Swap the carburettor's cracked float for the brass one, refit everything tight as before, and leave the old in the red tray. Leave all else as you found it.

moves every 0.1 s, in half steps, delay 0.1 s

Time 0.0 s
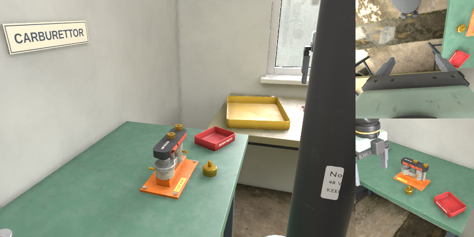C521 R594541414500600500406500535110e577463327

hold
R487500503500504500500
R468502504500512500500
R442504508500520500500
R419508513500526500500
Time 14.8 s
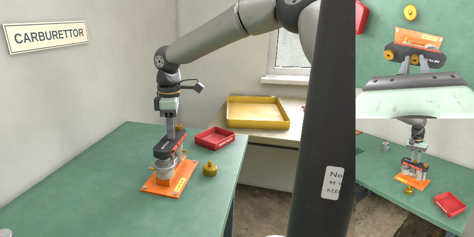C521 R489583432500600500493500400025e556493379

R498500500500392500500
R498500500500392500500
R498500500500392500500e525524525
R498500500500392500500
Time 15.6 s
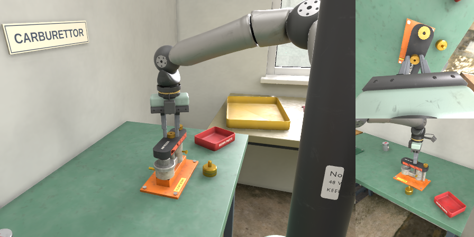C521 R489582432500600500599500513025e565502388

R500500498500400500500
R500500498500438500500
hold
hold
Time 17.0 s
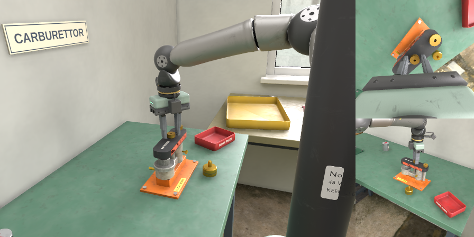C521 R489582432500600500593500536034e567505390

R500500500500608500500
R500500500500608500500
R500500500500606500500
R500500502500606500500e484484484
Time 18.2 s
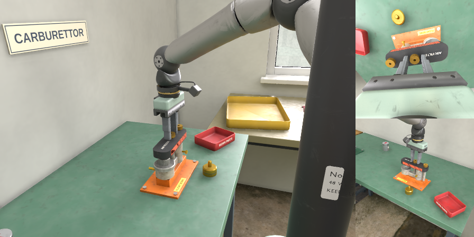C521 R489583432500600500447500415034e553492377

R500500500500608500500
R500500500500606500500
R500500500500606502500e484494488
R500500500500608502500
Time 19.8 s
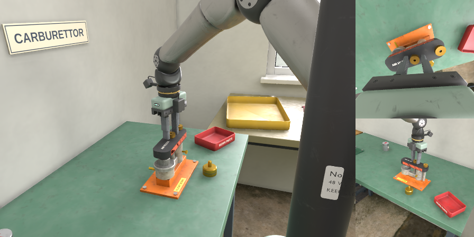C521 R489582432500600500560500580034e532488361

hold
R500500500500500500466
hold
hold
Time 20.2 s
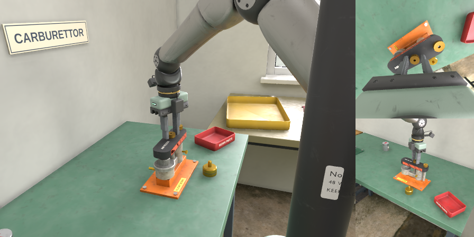C521 R489582432500600500573500568025e532488361

hold
R500500500500492500500
R500500500500452500500
R500500500500412500500
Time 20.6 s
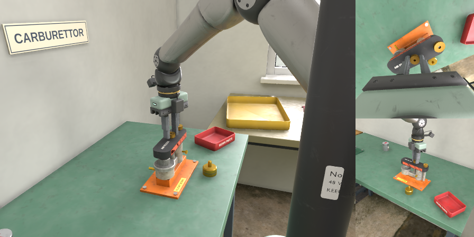C521 R489582432500600500568500573025e532488361

R500500500500396500500e528498519
R500500500500392500500
R500500500500392500500
R500500500500392500500
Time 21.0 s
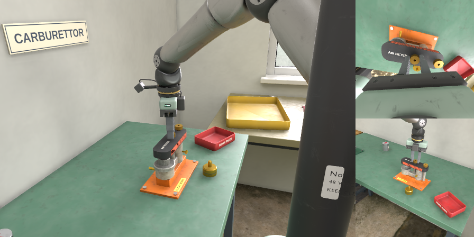C521 R489582432500600500495500600025e537488365

R500500500500392500500
R500500500500392500500
R500500500500394500500
R500500502500394500500
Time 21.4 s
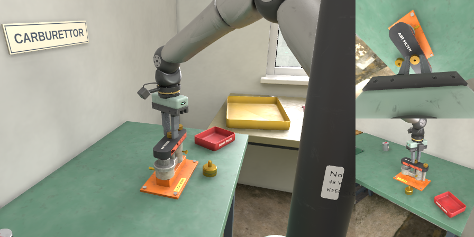C521 R489582432500600500422500563025e542488368

R500500502500392500500
R500500502500392500500
R500500502500392500500
R500500502500392500500
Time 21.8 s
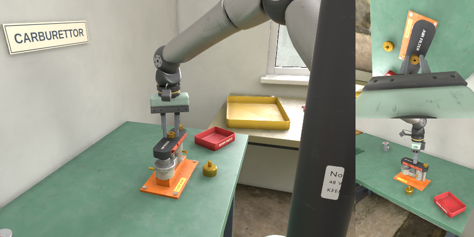C521 R489582432500600500401500485025e547489372

R500500502500392500500e528510521
R498500501500392500500
R498500501500392500500
R498498501500392500500
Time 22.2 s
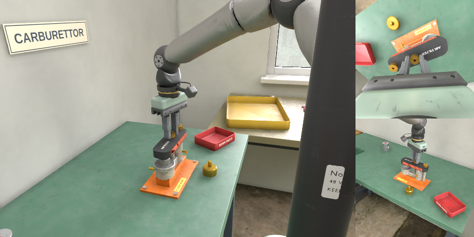C521 R489582432500600500444500417025e552491376

R498498501500392500500
R498498501500392502500
R498498500500394502500
R498496500500392500500
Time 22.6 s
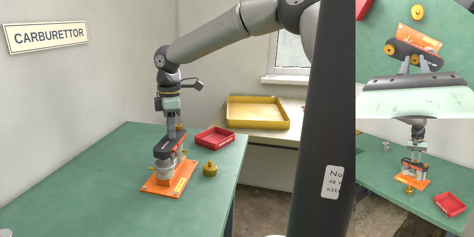C521 R489582432500600500524500403025e557494380

R498496500500392500500e525522523
R498496500500392502500
R500496500500392500500
R500500500500392500500
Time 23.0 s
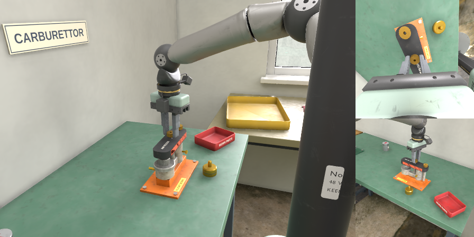C521 R489582432500600500588500453025e562499385

R500502500500392500500
R500502500500394500500
R499500498500392500500
R500500500500400500500e518526519
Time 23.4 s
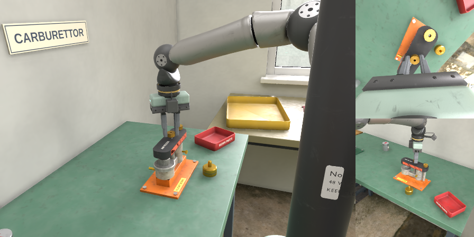C521 R489582432500600500594500533025e566503389

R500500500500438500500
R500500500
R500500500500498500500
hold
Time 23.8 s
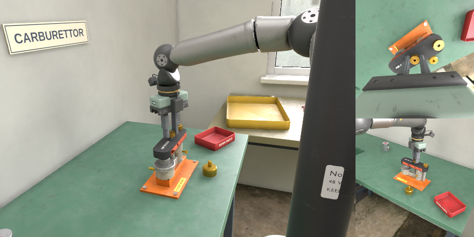C521 R489582432500600500575500566025e568507392

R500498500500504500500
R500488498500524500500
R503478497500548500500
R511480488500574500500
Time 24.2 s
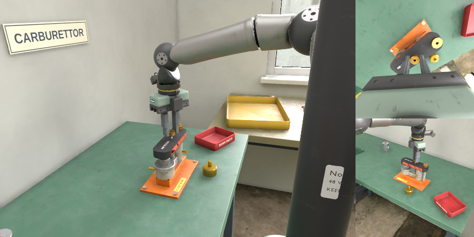C521 R489580432500600500583500555025e568506391

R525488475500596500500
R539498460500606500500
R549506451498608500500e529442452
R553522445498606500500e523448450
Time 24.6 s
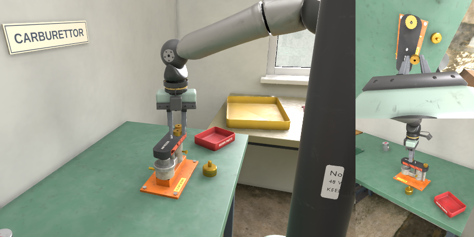C521 R495578425500600500599500485026e570495383

R552538447500606500500e513452450
R544554455500608500500
R536566464498608500500
R525574473498608500500
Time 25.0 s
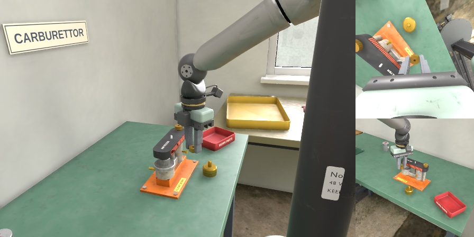C521 R506588415500600500556501417025e573485373

R519576480500606500500
R512578486500604500500
R506576491500598500500
R503562497500570500500
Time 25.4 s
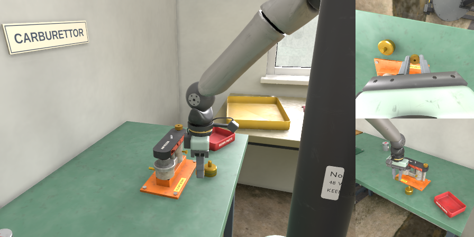C521 R510606411500600500479500402025e565485372

R502544499500536500500
R502530500500514500500
R500520500500504500514
hold
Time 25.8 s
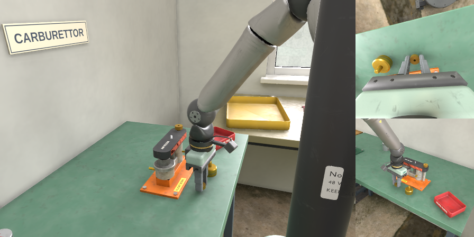C521 R510615410500600500454500411025e559488375

R500502500
hold
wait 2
R500478500500522500500
R500454500500548500500
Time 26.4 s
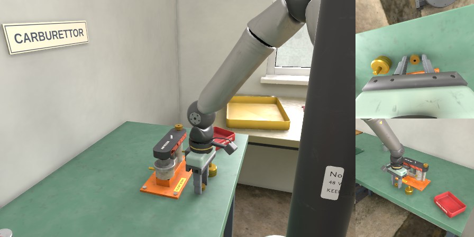C521 R510615410500600500452500412039e558489375

R500430502500574500500
R499414506500592500500
R496402507500600500500
R495398511498602500500
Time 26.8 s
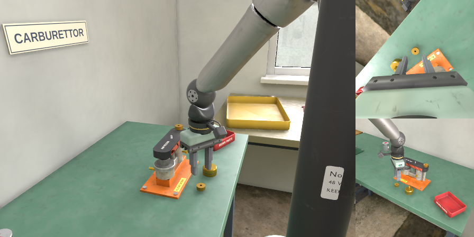C521 R510598411500600500410500456039e558481365

R492398516498602500500
R490400522500602500500
R488402530500602500500
R486406540500602500500
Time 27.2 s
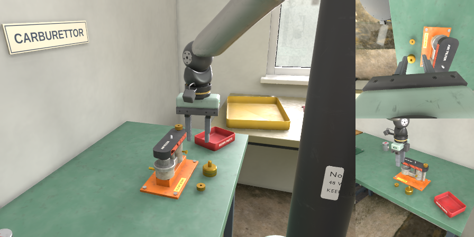C521 R508575415500600500405500533039e557474353

R479416550500602500500
R474426562500602500500
R471450575498602500500
R466476584500604500500
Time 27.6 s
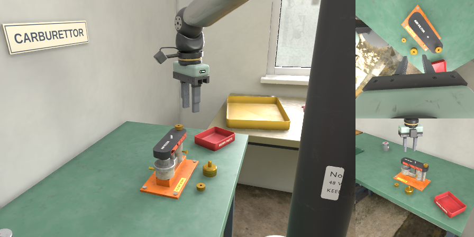C521 R503557427500600500457500590039e553475353

R467514584500604500500
R469546573500602500500
R478574556500602500500
R484586537502598500500
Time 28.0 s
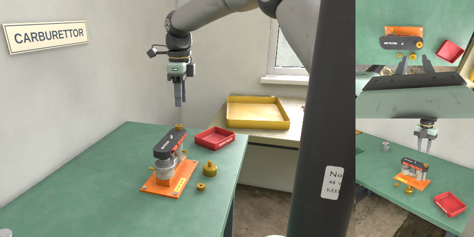C521 R496562444500600499534501594039e541486366

R491574520502580499500e477530519
R498552508500558500500
R501526502500530500500
hold
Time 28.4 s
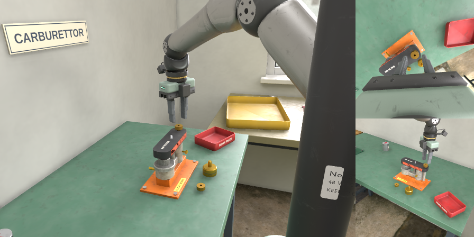C521 R495575448500600499576500565039e536494371

R498500500502500500500
hold
R500500500500500500500
R500504500
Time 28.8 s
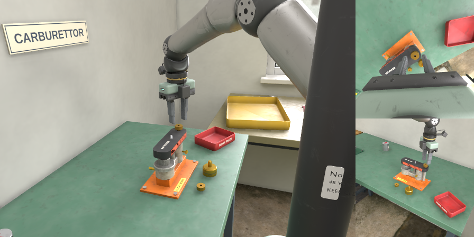C521 R495576448500600500579500562039e535494371

R502518500
R502532500
R500532500
R500520500
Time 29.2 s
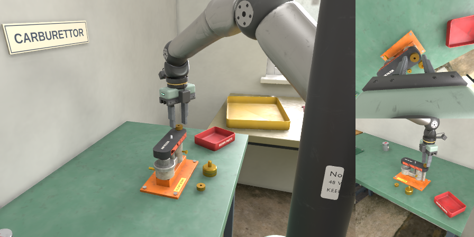C521 R495581448500600500579500562039e535495371

R500510498
hold
hold
R500500500500500500461
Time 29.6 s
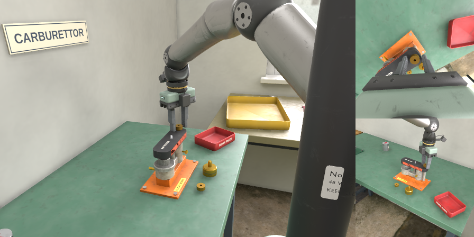C521 R495583448500600500579500562039e534496372

hold
hold
hold
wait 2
R500500500500454500500
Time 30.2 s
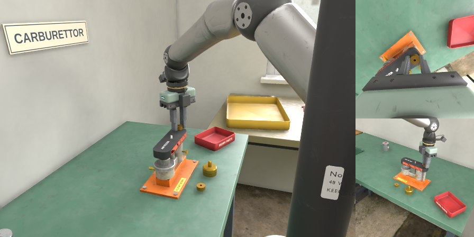C521 R495583448500600500579500562025e534496372

R500500500500408500500
R500500500500392500500
R500500500500392500500
R500500500500392500500
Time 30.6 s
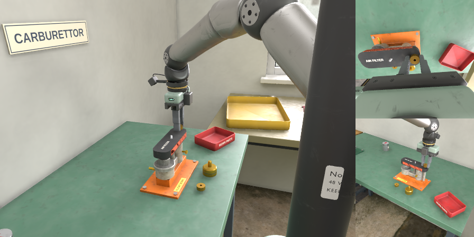C521 R495583448500600500524500597025e538496374

R500500500500392500500
R498500500500392500500
R498500500500392500500
R500500500500392500500
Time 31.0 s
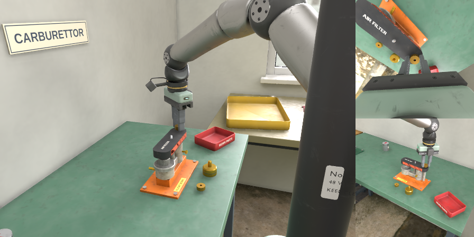C521 R495583448500600500444500583025e542496377

R500500500500392500500
R500500500500392500500
R500500500500392500500e527508517
R500500500500392500500
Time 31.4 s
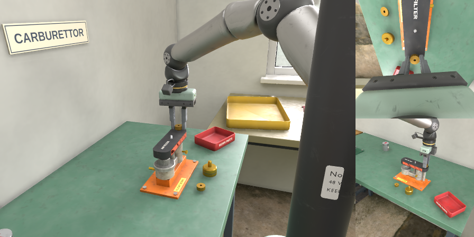C521 R495583448500600500401500515025e547497379

R500500500500392500500
R500500500500392500500
R500500500500392500500
R500500500500394500500
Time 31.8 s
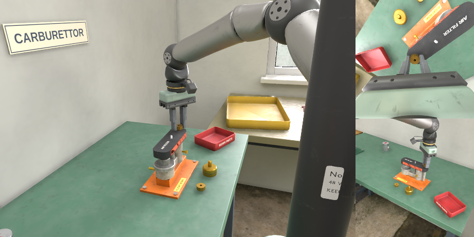C521 R495583448500600500417500445025e552499383

R500500500500394500500
R500500500500392500500
R500500500500392500500e524516518
R500500500500392500500
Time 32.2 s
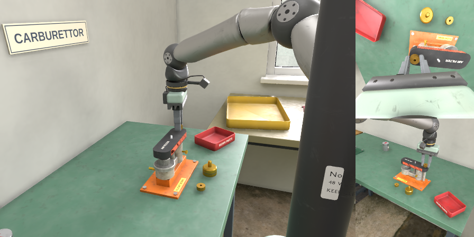C521 R495583448500600500484500401025e556501386

R500500500500392500500
R500500500500392500500
R500500500500392500500
R500500500500392500500
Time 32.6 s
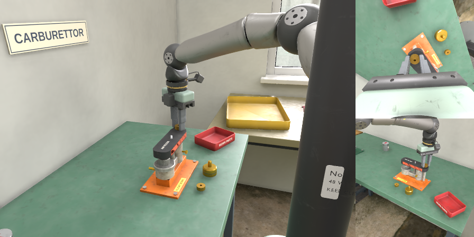C521 R495583448500600500570500429025e561505390

R500500500500392500500
R500500500500392500500e519524515
R500500500500392500500
R500500500500392500500
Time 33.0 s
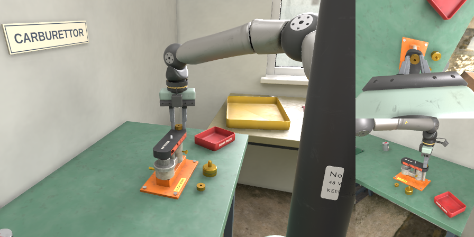C521 R495583448500600500600500504025e565509393

R500500500500400500500
R500500500500438500500
hold
hold
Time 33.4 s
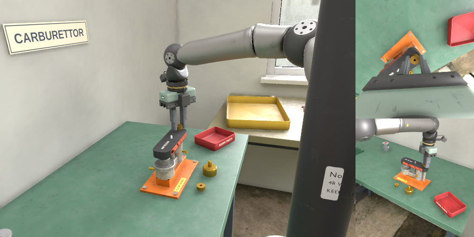C521 R495583448500600500581500559025e567512395

hold
R500500500500500500510
R500500500500500500509
hold
hold
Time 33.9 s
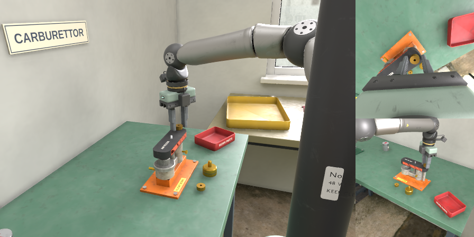C521 R495583448500600500581500559034e567512395

R500500500500524500500
R500500500500568500500
R498500500500598500500e490486491
R500500500500608500500
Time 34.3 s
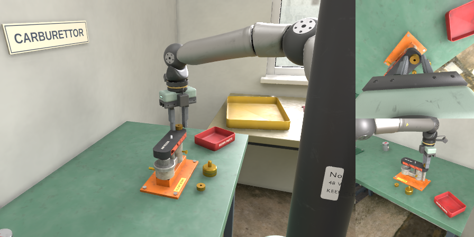C521 R495583448500600500589500546034e566511394

R500500500500608500500
R498500500500608500500
R500500500500608500500
R502500500500608500500
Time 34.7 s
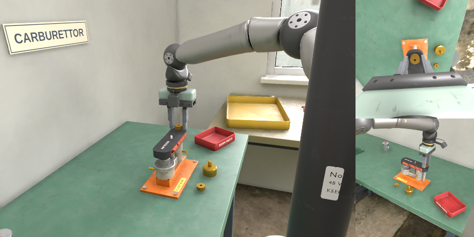C521 R495583448500600500590500457034e563507391

R500498500500608500500e486486488
R500500500500608500500
R500500500500608500500
R500500500500608500500
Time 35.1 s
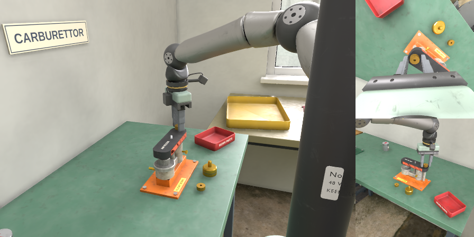C521 R495583448500600500538500408034e559503388

R500500500500608500500
R500500500500608500500
R500500500500608500500
R500498500500608500500
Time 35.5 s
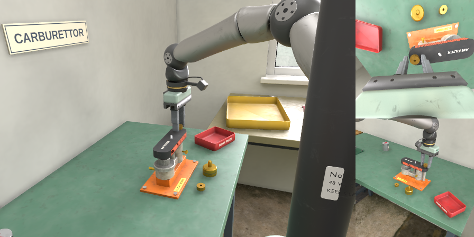C521 R495583448500600500448500415034e555500384

R500500500500608500500
R500500500500606500500e484494490
R500500500500606500500
R500500500500608502500
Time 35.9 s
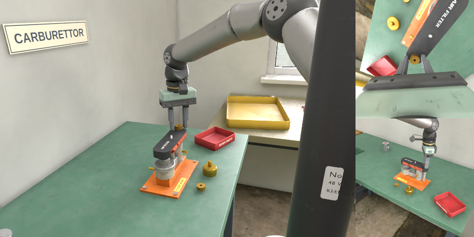C521 R495583448500600500402500481034e550498381

R498500500500608502500
R500500500500608500500
R500500500500608500500
R500500500500608500500
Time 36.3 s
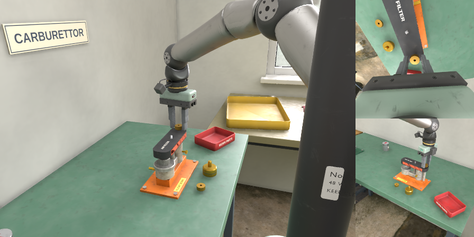C521 R495583448500600500420500560034e545496378

R500500500500608500500
R500500500500608500500
R500500500500608500500
R500500500500606500500
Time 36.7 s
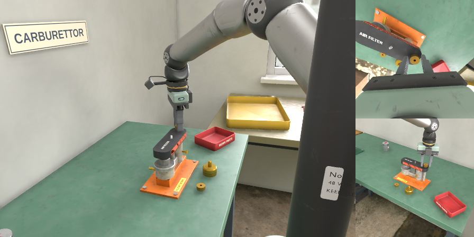C521 R495583448500600500491500600034e540496375

R500500500500606500500e484500492
R500500500500608500500
R500500500500584500500
R500500500500538500500
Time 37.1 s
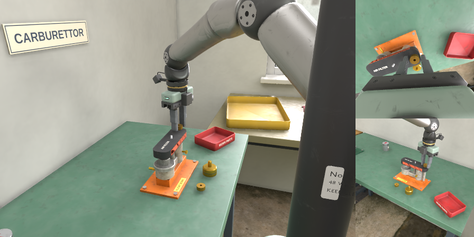C521 R495583448500600500567500574034e535496372

R502500500500508500500
hold
R500500500500500500466
hold
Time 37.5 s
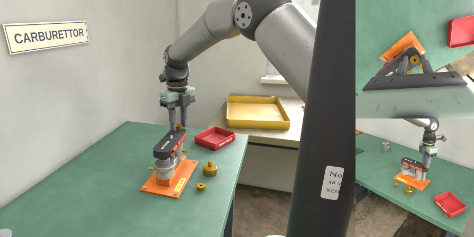C521 R495583448500600500579500561034e534496372

hold
R500500500
R500500500500474500500
R500500500500430500500
